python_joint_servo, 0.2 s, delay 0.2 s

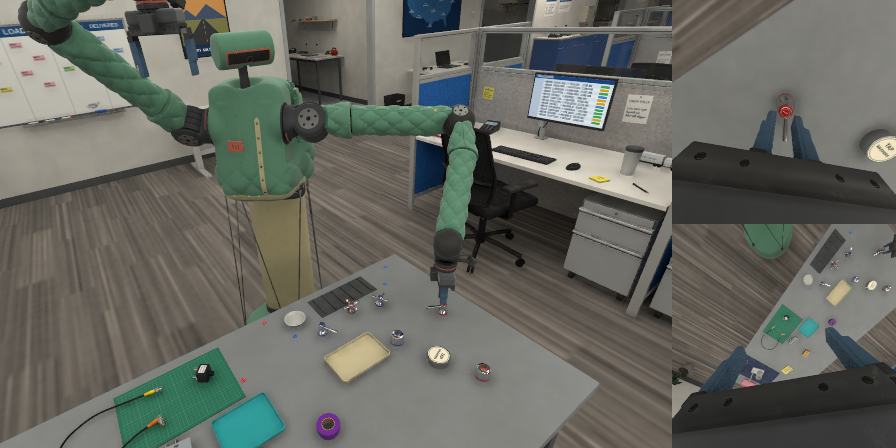R joints 140 22 -102 90 -45 98 -114, 641 34 805, 0 0 -100, 0 100 0, 110. L joints 29 92 -60 105 83 -60 -74, 527 711 63, 0 0 -100, 100 0 0, 22. Torso joints 784. Camera 1520 507 902, -87 -11 -49, -10 99 -6
right.servo_j([2.440, 0.385, -1.787, 1.575, -0.777, 1.707, -1.986])
right.gripper.move(0.110)
left.servo_j([0.512, 1.602, -1.043, 1.831, 1.440, -1.046, -1.296])
left.gripper.move(0.022)
torso.move(0.784)

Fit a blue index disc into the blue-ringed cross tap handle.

left.servo_j([0.521, 1.612, -1.030, 1.851, 1.447, -1.069, -1.287])
